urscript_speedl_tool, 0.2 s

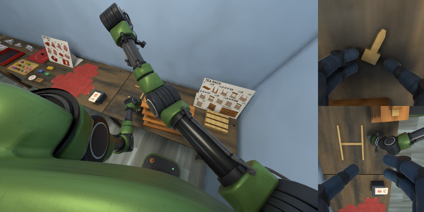R -142 398 533, 0 100 0, -27 0 -96, 34, tips 0 -26 145, 12 25 147, -12 25 147. L -196 936 514, -1 100 -2, 46 2 89, 36, tips 0 27 145, 12 -26 146, -12 -26 146. Base. Camera 1720, 0 86 51, 100 0 0

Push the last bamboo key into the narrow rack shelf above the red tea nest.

speedl(in_tool([0.000, 0.000, 0.000, 0.00, 0.00, 0.00]), a=5) # right
rq_move(188) # right
set_thumb([0.000, 0.000, 0.000]) # right
set_index([0.000, 0.000, 0.000]) # right
set_middle([0.000, 0.000, 0.000]) # right
speedl(in_tool([-0.001, -0.002, 0.017, 0.00, 0.00, 0.00]), a=5) # left
rq_move(183) # left
set_thumb([0.000, 0.000, 0.000]) # left
set_index([0.000, 0.000, 0.000]) # left
set_middle([0.000, 0.000, 0.000]) # left
set_base([0.000, 0.000, 0.00])
